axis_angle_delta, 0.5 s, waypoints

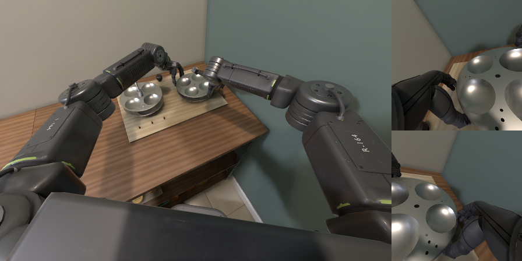R 661 4 48, 7 16 -98, 92 -38 0, 60, tips 10 3 104, 17 76 105, 3 76 105, -10 76 102, -23 76 91. L 718 176 47, -4 -18 -98, -98 22 0, 61, tips 10 -3 104, 19 -76 105, 5 -76 105, -9 -34 55, -18 -33 50. Base. Camera 126 10 501, 54 7 -84, 13 -99 0

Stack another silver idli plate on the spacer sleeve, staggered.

right position: -1.6 4.6 5.0; rotation: -0.02 0.02 1.00 8.1; gripper: 6.0; thumb: 0.6 0.0 0.1; index: 0.1 -0.1 0.0; middle: 0.0 0.0 0.0; ring: 0.0 0.0 0.0; little: 0.0 0.2 -0.1
left position: -4.0 4.9 5.1; rotation: 0.01 0.00 1.00 7.7; gripper: 5.9; thumb: 0.6 -0.1 0.1; index: 0.1 0.1 0.1; middle: 0.0 0.0 0.0; ring: 0.0 0.0 0.0; little: 0.0 0.0 0.0
base: 0.0 0.0 0.0
